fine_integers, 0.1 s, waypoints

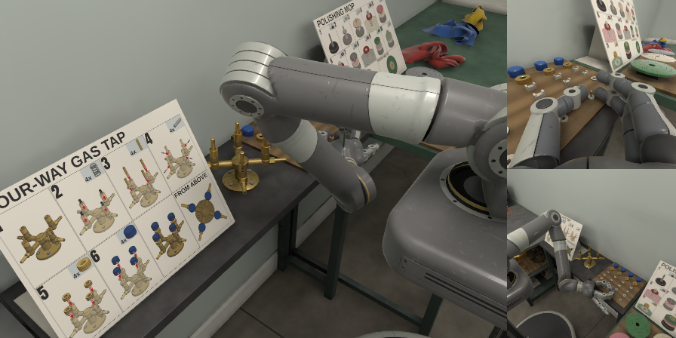R 492 -302 27, 62 -77 -14, -78 -62 0, 12, tips 0 -19 176, 30 16 178, 0 16 178, -30 123 159. Base. Camera 8 666 727, 49 -62 -61, -79 -62 0
49199,-30202,2709,18163,-8803,15840,1189,0,-1873,17569,3034,1650,17776,0,1646,17791,-3034,12272,15882,0,0,0

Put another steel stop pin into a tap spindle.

49233,-30374,2697,18164,-8803,15840,1142,0,-1891,17564,3034,1626,17731,0,1574,17781,-3034,12572,15582,5,0,-3
